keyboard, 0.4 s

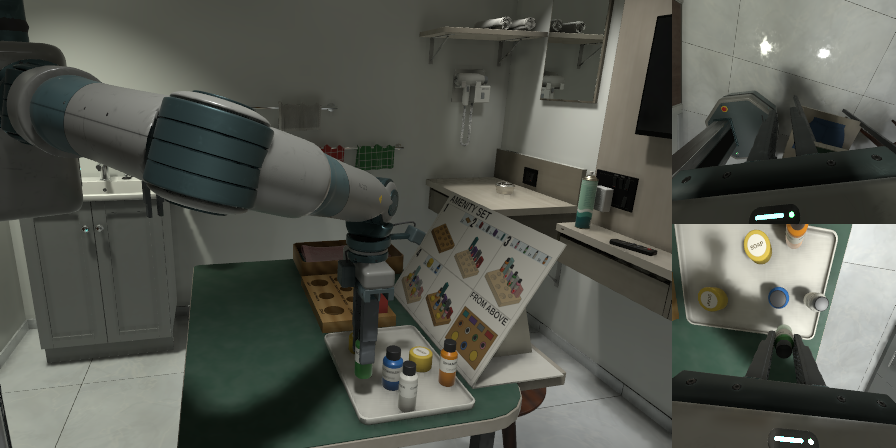R 55 430 723, 0 100 0, 24 0 -97, 29. L -539 393 1423, 0 100 0, 79 0 62, 22. Base. Camera 525, 1 28 96, 100 -2 0

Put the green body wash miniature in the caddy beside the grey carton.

R> a12 r2 w59 x4
